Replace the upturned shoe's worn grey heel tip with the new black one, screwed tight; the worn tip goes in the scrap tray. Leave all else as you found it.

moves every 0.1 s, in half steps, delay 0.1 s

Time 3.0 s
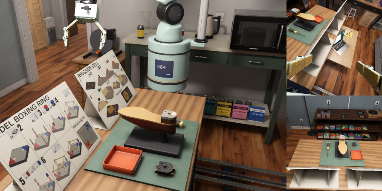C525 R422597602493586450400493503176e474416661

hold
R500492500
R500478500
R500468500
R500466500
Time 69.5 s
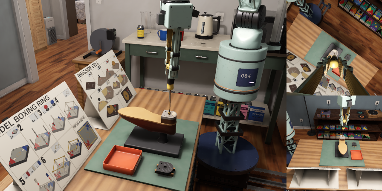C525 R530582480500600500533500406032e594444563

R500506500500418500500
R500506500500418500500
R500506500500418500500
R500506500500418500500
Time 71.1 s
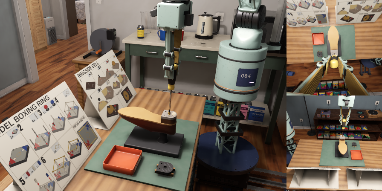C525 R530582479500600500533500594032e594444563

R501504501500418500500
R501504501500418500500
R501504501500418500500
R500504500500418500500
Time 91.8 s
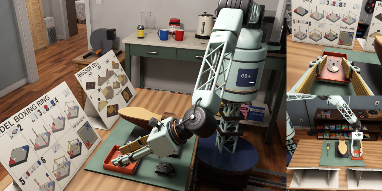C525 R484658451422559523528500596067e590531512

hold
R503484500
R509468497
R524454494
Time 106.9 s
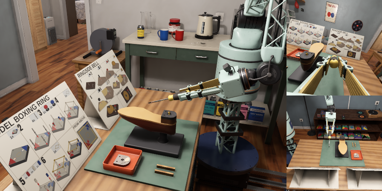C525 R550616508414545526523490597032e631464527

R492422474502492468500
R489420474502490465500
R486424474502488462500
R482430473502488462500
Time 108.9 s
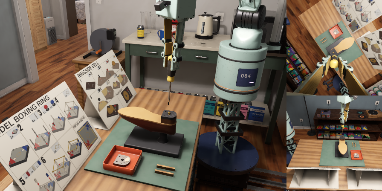C525 R530576480500600501444500583032e595443565

R503514494499498501500
R501506499
hold
hold
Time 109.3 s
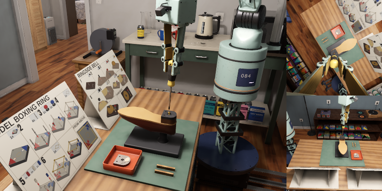C525 R530578479499600500443500582032e595443564

R501508501
R501514501
R501518501
R500514500
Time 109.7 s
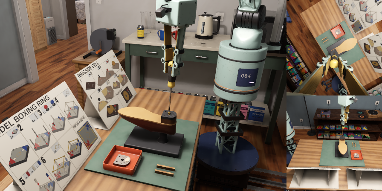C525 R530580479500600500443500582032e594444564

R500510500
R500510500500504500500
R500510500500528500500
R500512500500556500500
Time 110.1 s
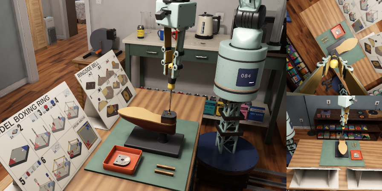C525 R530581479500600500446500584032e594444563

R500512500500572500500
R500510500500578500500
R499510501501580499500
R499510501500580500500
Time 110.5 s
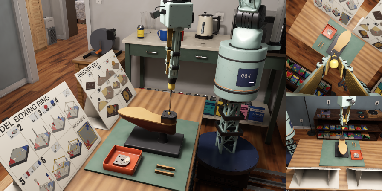C525 R530581479500600500498500600032e594444563

R499510501500580500500
R500510500500582500500
R500510500501582499500
R500510500500580500500
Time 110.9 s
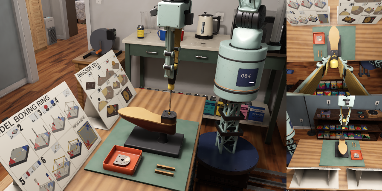C525 R530581479500600500557500582032e594444563

R501510501500580500500
R500510500500580500500
R500510500499582499500
R500510500499582499500
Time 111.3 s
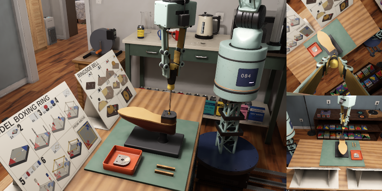C525 R530581479500600500594500535032e594444563

R500510500500580500500
R501510501500580500500
R501510501500580500500
R501510501499582499500
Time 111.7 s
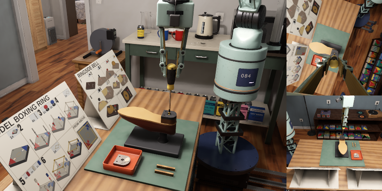C525 R530581480500600500596500474032e594444564

R500510500499582499500
R500510500501580499500
R500510500500580500500
R500510500500582500500
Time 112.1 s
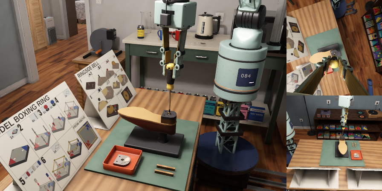C525 R530581480500600500563500423032e594444563

R501510501499582499500
R501510499499580499500
R501510499500580500500
R501510499500580500500
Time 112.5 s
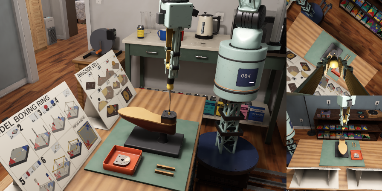C525 R530581480500600500506500400032e594444563

R500510500499580499500
R500510500499582499500
R501510499499582499500
R500510497500580500500
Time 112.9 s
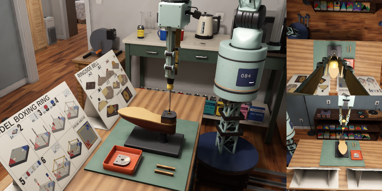C525 R530582480500600500447500415032e594444563

R501510499500580500500
R500510500500582500500
R500510500499582501500
R500510500499580501500
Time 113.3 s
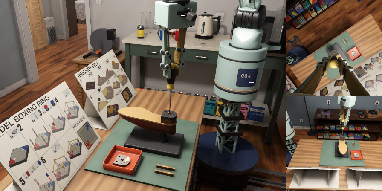C525 R530582480500600500408500461032e594444563

R499510499500580500500
R499510499500576500500
R499510499500568500500
R500510500499548501500
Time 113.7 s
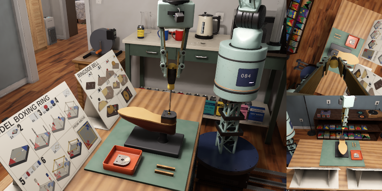C525 R530582479500600500402500519032e594444563

R500510500500524500500
R500510500
hold
hold
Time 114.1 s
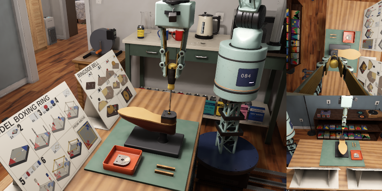C525 R530582479500600500406500535032e594444563

R500504500499496501500
R501498501499486501500
R501496501500458500500
R499496501500432500500
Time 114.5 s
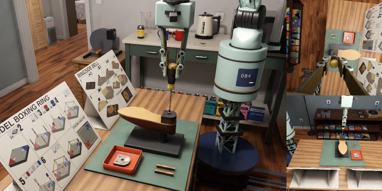C525 R530582479500600500403500526032e594444564

R497498500500422500500
R500500500500422500500
R500500500500422500500
R500500500500420500500
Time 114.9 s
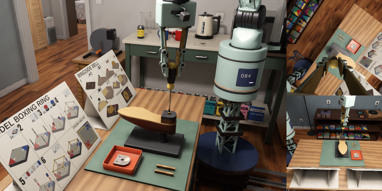C525 R530581480500600500406500467032e594444564

R499500501500420500500
R499500501500420500500
R500500500500420500500
R500500500500422500500
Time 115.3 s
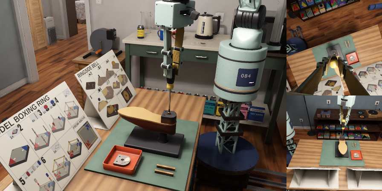C525 R530581480500600500443500418032e594444564

R500500500500424500500
R499500501500422500500
R499500501500422500500
R500498500500420500500
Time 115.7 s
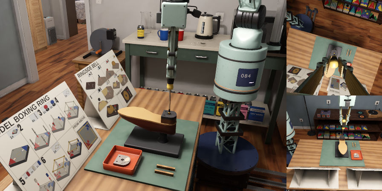C525 R530581480500600500500500400032e594444564

R499498499500420500500
R499500499500420500500
R500500500500420500500
R500500500499420501500
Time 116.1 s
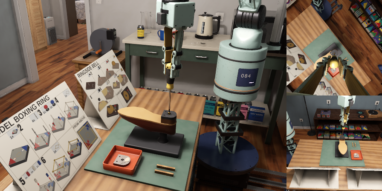C525 R530581480500600500558500419032e593444563

R500500500499420501500
R500500500500420500500
R501500499500420500500
R501498499500420500500
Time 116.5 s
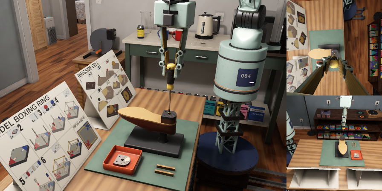C525 R530581480500600500595500468032e594444564

R500498500500420500500
R499500499500420500500
R499500499500420500500
R500500500500420500500
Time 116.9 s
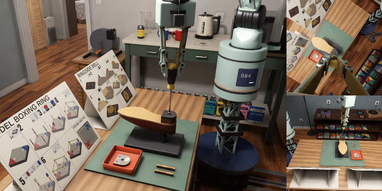C525 R530581479500600500596500530032e594444563

R501500501500420500500
R501500499499420501500
R501500499500420500500
R500498500500420500500
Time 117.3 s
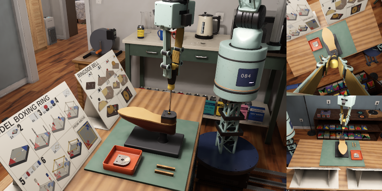C525 R530581479500600500560500580032e594444563

R500500500500426500500
R501504501500454500500
R500508500500490500500
R500506500500532500500
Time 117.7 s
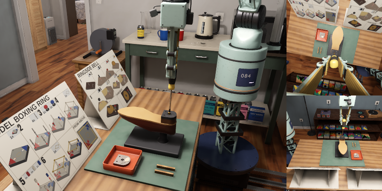C525 R530582479500600500521500598032e594444563

R500506500500566500500
R500506500500578500500
R500506500500582500500
R499506501499582499500
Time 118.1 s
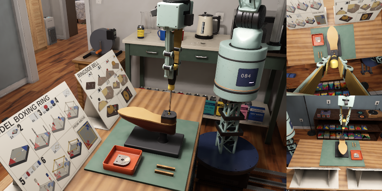C525 R530582479500600500563500577032e594444563

R499506501499582499500
R500506500500582500500
R500506500500582500500
R500506500500580500500
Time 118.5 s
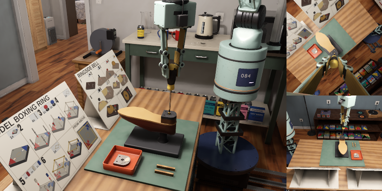C525 R530582479500600500597500526032e594444563

R499506501499580499500
R501504501500582500500
R501504501500582500500
R500504500501580499500
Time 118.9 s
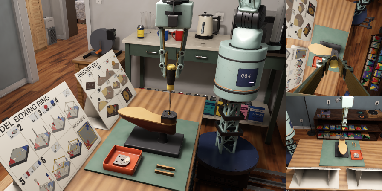C525 R530582480499600500594500465032e594444564

R500504500500580497500
R500504500499580499500
R501504501500582500500
R501504499500582500500
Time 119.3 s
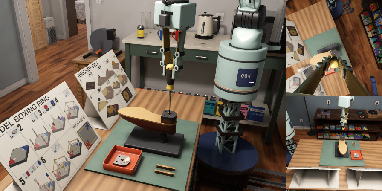C525 R530582480500600500556500417032e594444564

R501504499500580500500
R500504500499580499500
R500504500499582499500
R500504500499580499500
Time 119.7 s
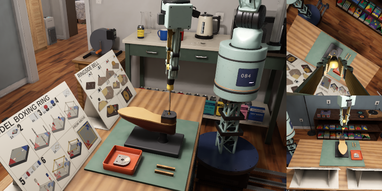C525 R530582480500600500498500400032e594444563

R501504499500580500500
R501504499500580500500
R500504497499582499500
R500504500499582499500
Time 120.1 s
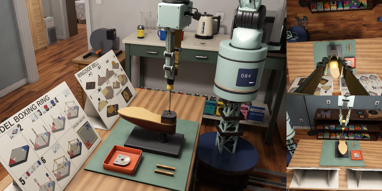C525 R530582480500600501441500420032e594444563

R500504500499580499500
R501504499500580500500
R501504499500582500500
R499504499500580500500
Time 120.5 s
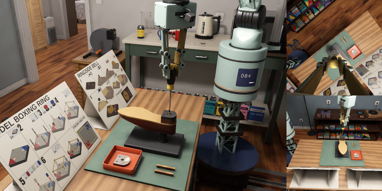C525 R530582480500600500405500469032e594444563

R499504499499580499500
R499504499499582501500
R500504500499564501500
R500504500499528501500
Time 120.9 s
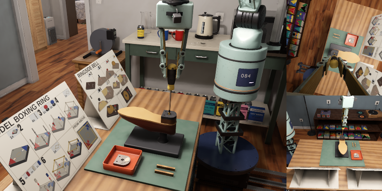C525 R530582479500600500404500528032e594444563

R499504499500508500500
R499504499500502500500
hold
R501502501499498501500
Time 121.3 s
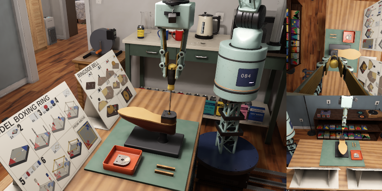C525 R530582479501600500406500535032e593444563

R501498501499494501500
R500496500500474500500
R499496501500446500500
R499498501500428500500
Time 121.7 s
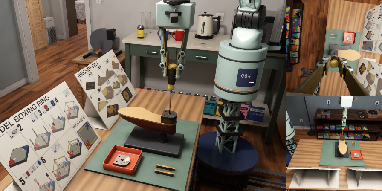C525 R530582479500600500402500520032e594444564

R500500500500422500500
R500500500500422500500
R500500500500420500500
R499498501500420500500
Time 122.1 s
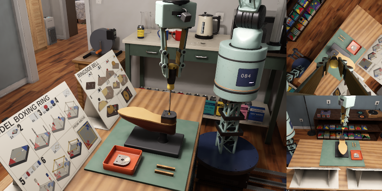C525 R530582480500600500408500461032e594444564

R499498501500420500500
R500500500500420500500
R500500500500422500500
R500500500500424500500
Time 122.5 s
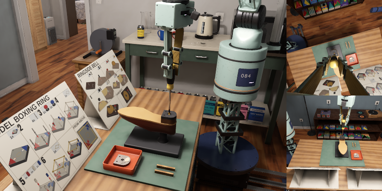C525 R530582480500600500448500415032e594444564

R500500500500422500500
R499500499500420500500
R497500500500420500500
R499500501500420500500
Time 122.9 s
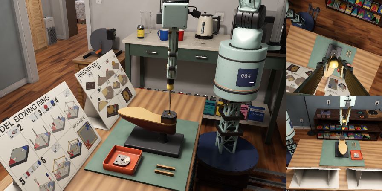C525 R530582480500600500507500400032e593444563

R500500500499422501500
R501498499499420501500
R500500500500420500500
R499500499500420500500
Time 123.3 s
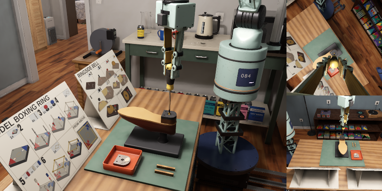C525 R530582480500600500564500423032e594444564

R499500499500420500500
R500500500500420500500
R500500500499420501500
R501500499499420501500
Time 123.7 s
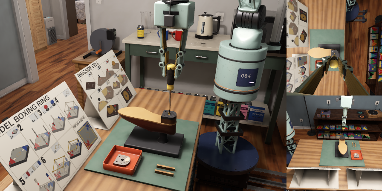C525 R530582480500600500597500474032e594444563

R501498499500420500500
R501500499500420500500
R500500500500420500500
R500500500500420500500
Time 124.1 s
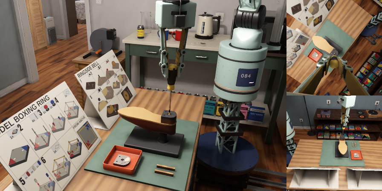C525 R530582479500600500593500536032e594444563

R500500500500420500500
R500500500500420500500
R500498500500420500500
R500498500500420500500
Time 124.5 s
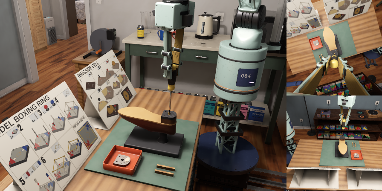C525 R530582479500600500555500583032e594444563

R500502500500436500500
R500508500500466500500
R500508500500506500500
R500506500500548500500
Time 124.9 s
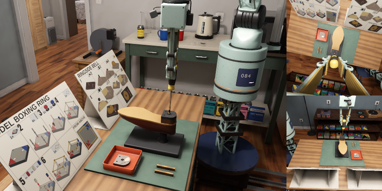C525 R530582479500600500521500598032e593444563

R500506500500574500500
R500506500500582500500
R500506500500582500500
R500506500500582500500
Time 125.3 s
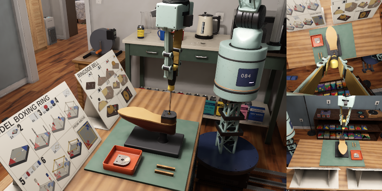C525 R530582479500600500568500573032e594444563

R500506500500582500500
R499506501499582499500
R499506501499582499500
R500506500500582500500
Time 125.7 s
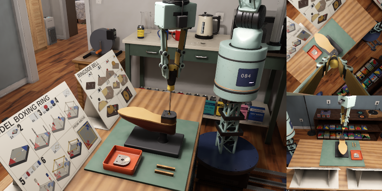C525 R530582479500600500598500520032e593444563

R503506500500582500500
R501506501500582500500
R500506503499582499500
R500506500499582499500
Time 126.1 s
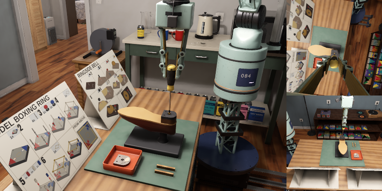C525 R530582480500600500591500459032e594444564

R500506500501582499500
R501506499500582500500
R500506500500580500500
R501506501499580499500
